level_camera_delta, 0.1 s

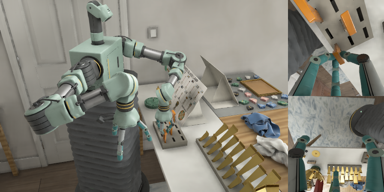R -75 597 726, 0 100 0, 28 0 96, 142, tips 0 -82 147, 71 41 147, -71 41 147. L 88 864 1136, 0 100 0, 98 0 20, 9, tips 0 21 146, 7 -5 145, -7 -6 144. Base. Camera 969, -1 49 87, 100 3 0

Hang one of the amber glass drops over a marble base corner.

R500500500i500500500 L500494500500500500491t500489495i495510495m504507497 B500500500
